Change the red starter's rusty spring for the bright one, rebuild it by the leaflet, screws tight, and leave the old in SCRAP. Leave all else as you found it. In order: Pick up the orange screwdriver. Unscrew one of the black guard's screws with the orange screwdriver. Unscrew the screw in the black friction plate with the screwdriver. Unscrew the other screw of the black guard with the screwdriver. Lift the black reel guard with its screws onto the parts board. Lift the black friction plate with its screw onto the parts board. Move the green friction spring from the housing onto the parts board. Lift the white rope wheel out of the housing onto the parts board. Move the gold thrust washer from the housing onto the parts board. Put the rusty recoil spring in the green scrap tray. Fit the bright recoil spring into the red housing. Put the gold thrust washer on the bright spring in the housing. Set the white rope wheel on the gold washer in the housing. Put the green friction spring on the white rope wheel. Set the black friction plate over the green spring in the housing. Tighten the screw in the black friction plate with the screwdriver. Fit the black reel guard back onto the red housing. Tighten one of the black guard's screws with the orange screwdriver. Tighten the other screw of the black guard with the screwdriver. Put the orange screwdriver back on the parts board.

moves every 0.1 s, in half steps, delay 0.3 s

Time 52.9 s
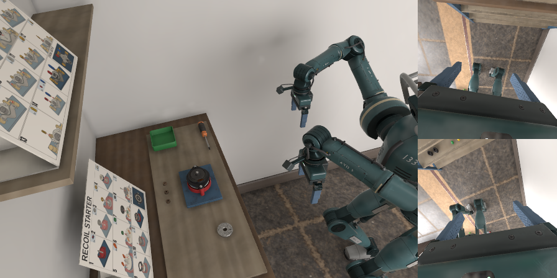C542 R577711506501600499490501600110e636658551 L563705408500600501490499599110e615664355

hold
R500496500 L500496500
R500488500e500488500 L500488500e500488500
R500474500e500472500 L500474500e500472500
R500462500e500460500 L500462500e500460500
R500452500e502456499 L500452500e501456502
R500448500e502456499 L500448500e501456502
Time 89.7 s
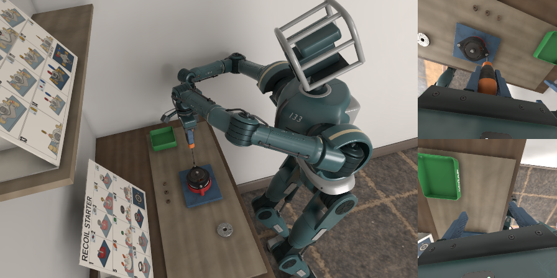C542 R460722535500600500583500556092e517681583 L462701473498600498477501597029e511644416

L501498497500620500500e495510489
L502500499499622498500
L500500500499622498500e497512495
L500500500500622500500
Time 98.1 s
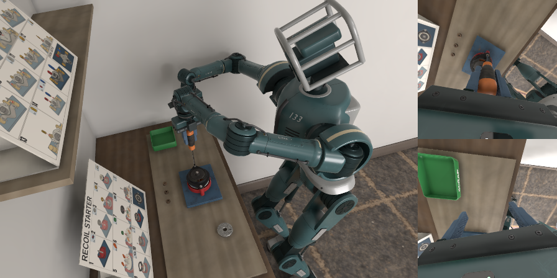C542 R460722535500600500583500556092e517681583 L462703472497600501580502559029e509649412

L498504504501398502500
L499504503501434502500
L498504501503474501500
hold
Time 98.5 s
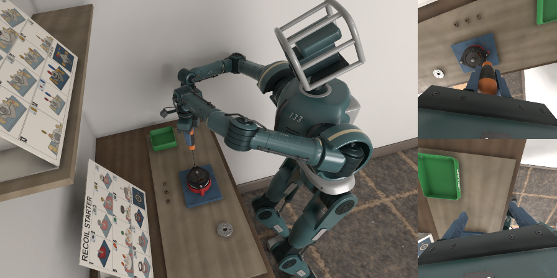C542 R460722535500600500583500556092e517681583 L462703472497600498515502599029e510647414

hold
L499488503
L499474503503506501500
L498468501503540501500e503486498
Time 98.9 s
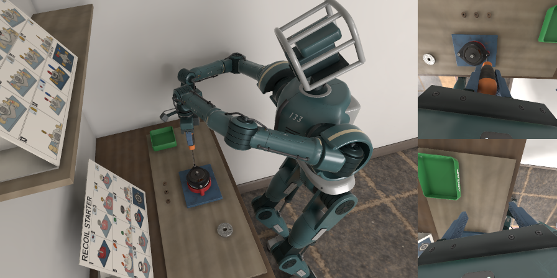C542 R460722535500600500583500556092e517681583 L462703472497600498496502600029e510646415

L499474498500576500500e502492496
L500478500500596500500e499498496
L500480500499604498500e501500497
L500480500499606498500e501502497
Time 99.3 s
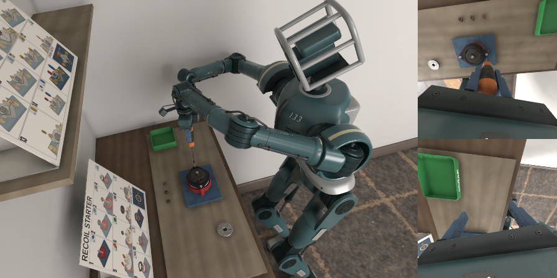C542 R460722535500600500583500556092e517681583 L462698473497600499515501599029e511645415

L501478502500606500500e499502498
L503478501500606500500e499502496
L501480497500606500500e499502496
L503488486500606500500e495504486
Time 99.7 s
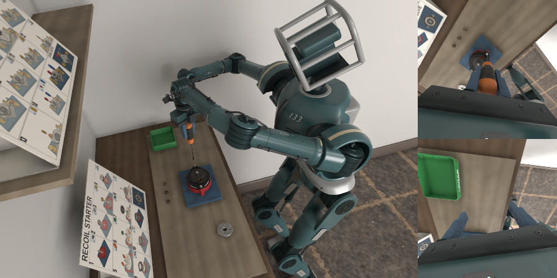C542 R460722535500600500583500556092e517681583 L462694473497600502578501562029e511645414

L504496478500606500500e496506473
L507500471500606500500e495508467
L509500470500606500500e494506470
L508500468500606500500e496508469
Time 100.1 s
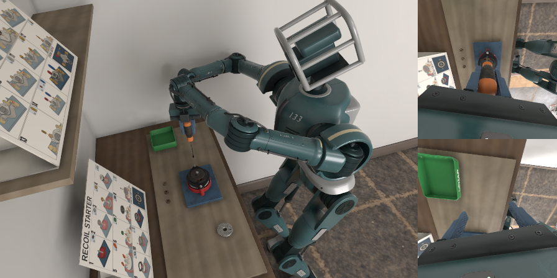C542 R460722535500600500583500556092e517681583 L462691471499600503600502490029e510645412

L506500469500606500500e496508473
L506500469499608498500e499510474
L506502469499602498500e501508473
L505502472500588500500
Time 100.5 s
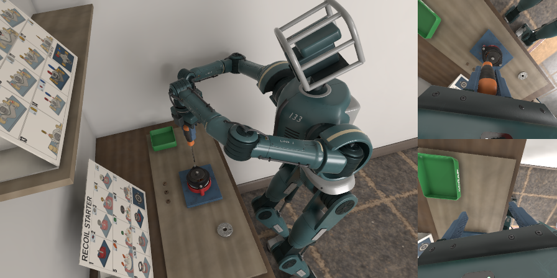C542 R460722535500600500583500556092e517681583 L464691465501600503565502424029e509647405

L505500479500568500500
L502500489500540500500
L501500497
L500500500500502500500
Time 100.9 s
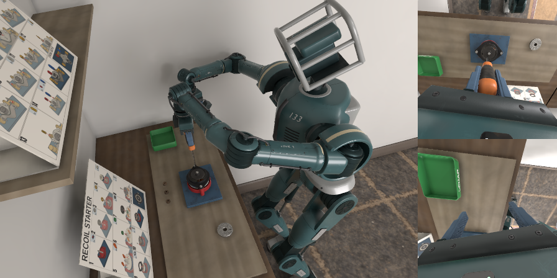C542 R460722535500600500583500556092e517681583 L465691459503600502503502400029e509649400

hold
L500500500
L502510499500492500500
L503520501500486500500
L502524499500484500500
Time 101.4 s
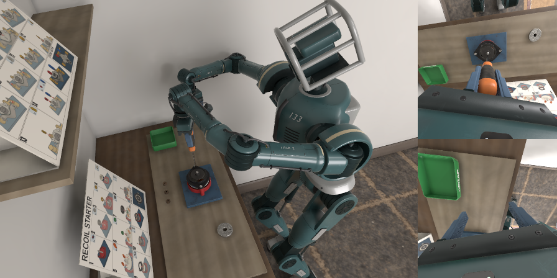C542 R460722535500600500583500556092e517681583 L465691458503600501490502400029e509649399

L500522500500486500500
L500520500
L500516500
L500510500
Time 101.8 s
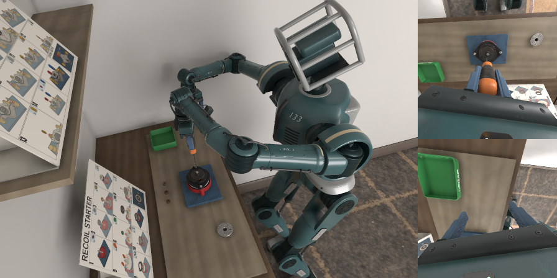C542 R460722535500600500583500556092e517681583 L465695458503600502500502400029e509651398

L500506500500492500500
L500504500500454500500e502492496
L500502500500414500500
L500504500500392500500
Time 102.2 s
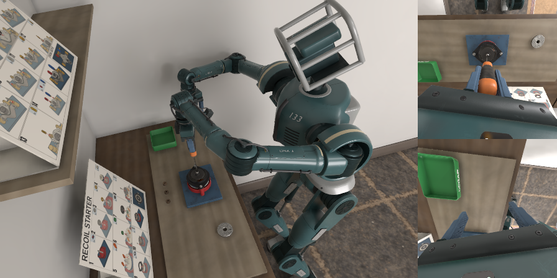C542 R460722535500600500583500556092e517681583 L465698458503600502502502400029e508653397

L500504500500388500500e504490492
L500504500500386500500
L500504500500386500500
L500504500500388500500e505484497
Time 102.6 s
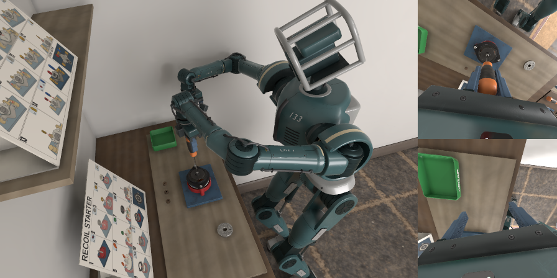C542 R460722535500600500583500556092e517681583 L466698457502600503559501419029e509652396

L500504500500388500500
L500504500498388501500
L498504501498388501500e507482503
L498504501500386500500
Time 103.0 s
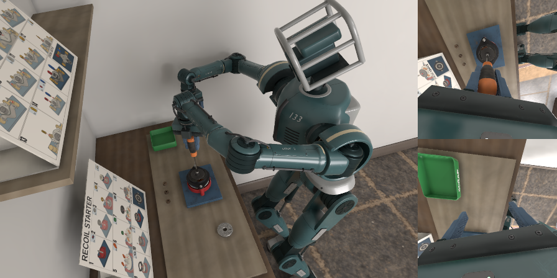C542 R460722535500600500583500556092e517681583 L466698457499600503599501489029e510649395

L500504500500386500500
L500504500498386501500e506482508
L500504500498388501500
L498504501498386501500e506480515
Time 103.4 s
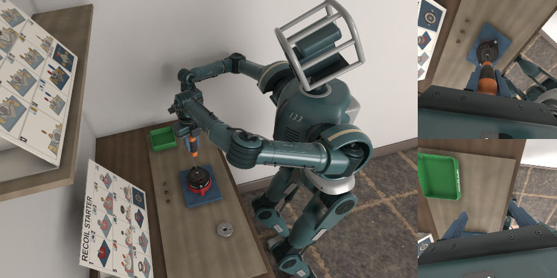C542 R460722535500600500583500556092e517681583 L466698458497600502576501565029e511645396

L498504501498388501500
L499504498498386501500
L499504498500386500500e506484513
L499504498500388500500
